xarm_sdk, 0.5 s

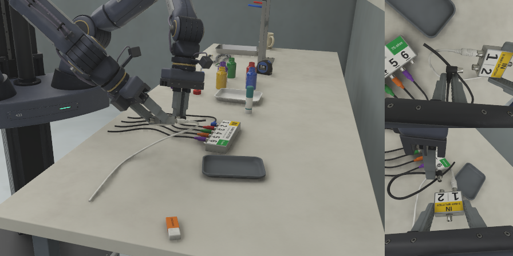R 583 166 128, 24 65 -72, 93 5 36, 54. L 548 255 107, 17 -21 -96, -2 -98 21, 9. Camera 1427 -300 483, -77 52 -37, 56 83 2
right.set_servo_cartesian([582.6, 166.3, 127.7, 153.2, -36.8, 109.7])
right.set_gripper_position(417)
left.set_servo_cartesian([548.0, 254.6, 107.0, 167.7, -9.6, 0.9])
left.set_gripper_position(71)

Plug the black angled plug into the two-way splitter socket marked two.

right.set_servo_cartesian([580.5, 176.2, 128.8, 152.8, -36.7, 109.9])
right.set_gripper_position(343)
left.set_servo_cartesian([553.8, 254.1, 102.1, 167.4, -10.0, 0.4])
left.set_gripper_position(0)
